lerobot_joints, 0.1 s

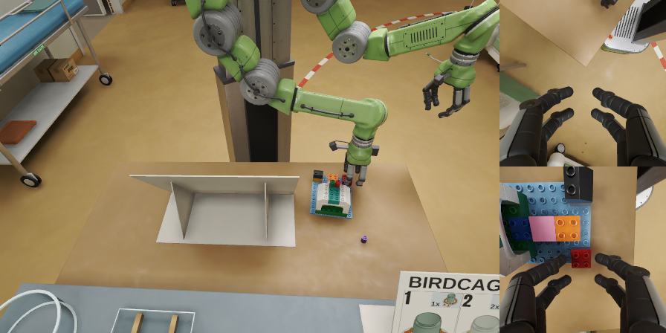R joints -54 10 13 59 149 99 57, 335 144 39, 0 -1 -100, -83 56 -1, 41, tips 18 -31 146, 18 26 146, -18 26 147, -18 -27 146. L joints 37 -21 48 89 113 156 83, 349 403 230, 0 0 -100, -99 -13 0, 28, tips 18 22 147, 18 -22 147, -18 -21 146, -18 21 146. Torso joints 826. Base. Camera 822 -376 802, -65 22 -73, 39 92 -7
{"right_j1.pos": -53.6, "right_j2.pos": 9.8, "right_j3.pos": 13.4, "right_j4.pos": 59.3, "right_j5.pos": 149.0, "right_j6.pos": 99.5, "right_j7.pos": 57.0, "right_grip.pos": 32, "right_thumb_x.pos": 18.0, "right_thumb_y.pos": -30.5, "right_thumb_z.pos": 146.3, "right_index_x.pos": 18.4, "right_index_y.pos": 26.3, "right_index_z.pos": 146.4, "right_middle_x.pos": -18.4, "right_middle_y.pos": 26.2, "right_middle_z.pos": 146.7, "right_ring_x.pos": -18.4, "right_ring_y.pos": -26.7, "right_ring_z.pos": 146.3, "left_j1.pos": 37.4, "left_j2.pos": -21.5, "left_j3.pos": 48.2, "left_j4.pos": 89.1, "left_j5.pos": 113.2, "left_j6.pos": 155.8, "left_j7.pos": 83.2, "left_grip.pos": 22, "left_thumb_x.pos": 18.2, "left_thumb_y.pos": 21.7, "left_thumb_z.pos": 146.6, "left_index_x.pos": 18.4, "left_index_y.pos": -22.2, "left_index_z.pos": 146.7, "left_middle_x.pos": -18.4, "left_middle_y.pos": -21.3, "left_middle_z.pos": 146.1, "left_ring_x.pos": -18.4, "left_ring_y.pos": 21.4, "left_ring_z.pos": 146.3, "t1.pos": 826.1, "forward.pos": 0.0, "left.pos": 0.0, "turn_left.pos": 0.0}

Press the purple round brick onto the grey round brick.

{"right_j1.pos": -53.6, "right_j2.pos": 9.9, "right_j3.pos": 13.4, "right_j4.pos": 59.2, "right_j5.pos": 149.0, "right_j6.pos": 99.5, "right_j7.pos": 57.0, "right_grip.pos": 30, "right_thumb_x.pos": 18.0, "right_thumb_y.pos": -26.9, "right_thumb_z.pos": 146.3, "right_index_x.pos": 18.4, "right_index_y.pos": 26.8, "right_index_z.pos": 146.5, "right_middle_x.pos": -18.4, "right_middle_y.pos": 26.6, "right_middle_z.pos": 146.6, "right_ring_x.pos": -18.4, "right_ring_y.pos": -26.0, "right_ring_z.pos": 146.3, "left_j1.pos": 37.4, "left_j2.pos": -21.4, "left_j3.pos": 48.2, "left_j4.pos": 89.1, "left_j5.pos": 113.2, "left_j6.pos": 155.8, "left_j7.pos": 83.2, "left_grip.pos": 22, "left_thumb_x.pos": 18.2, "left_thumb_y.pos": 21.8, "left_thumb_z.pos": 146.5, "left_index_x.pos": 18.4, "left_index_y.pos": -22.5, "left_index_z.pos": 146.7, "left_middle_x.pos": -18.4, "left_middle_y.pos": -21.4, "left_middle_z.pos": 146.1, "left_ring_x.pos": -18.4, "left_ring_y.pos": 21.3, "left_ring_z.pos": 146.2, "t1.pos": 826.1, "forward.pos": 0.1, "left.pos": 0.1, "turn_left.pos": 0.0}
